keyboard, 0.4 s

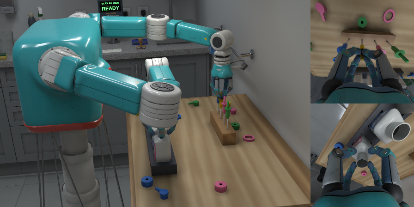R -9 580 1165, 1 100 0, 100 -1 6, 39, tips 0 -26 123, 27 0 123, 0 26 123, -27 0 123. L 230 565 1431, 0 100 -1, 80 0 -59, 9, tips 0 10 124, 13 0 123, 0 -12 123, -12 0 124. Base. Camera 730, -2 38 92, 100 5 0

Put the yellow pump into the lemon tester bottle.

R> middle 0 1 0 L> x9 thumb 0 -2 -1 index -4 0 0 middle 0 2 -1 ring 3 0 -1
